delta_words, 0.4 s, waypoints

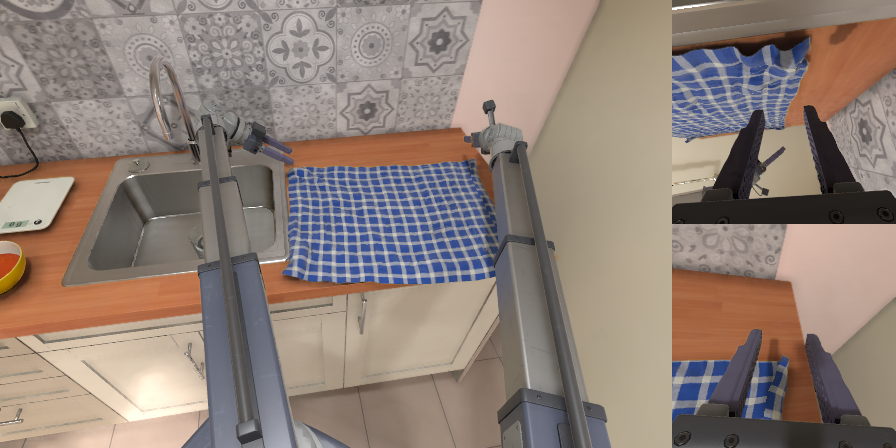R 419 588 932, 10 52 85, 99 -16 -3, 45. L -138 611 874, 77 62 18, -18 -6 98, 40. Camera 1608, 0 72 70, 100 0 0

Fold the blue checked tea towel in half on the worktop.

R up 2 tipaway 0 L right 1 up 2 tipaway 0
